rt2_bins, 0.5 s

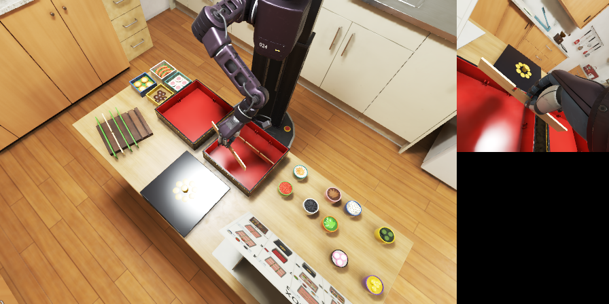R 568 31 127, 7 -5 -100, 86 -51 9, 1, tips 13 33 104, 20 46 105, 5 46 105, -8 35 50, -18 34 45. Base. Camera 953 211 879, -42 -19 -89, -45 89 2

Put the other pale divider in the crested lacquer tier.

0 124 162 111 128 128 128 255 128 128 128 128 128 128 128 128 128 128 128 128 128 128 128 128 128 128
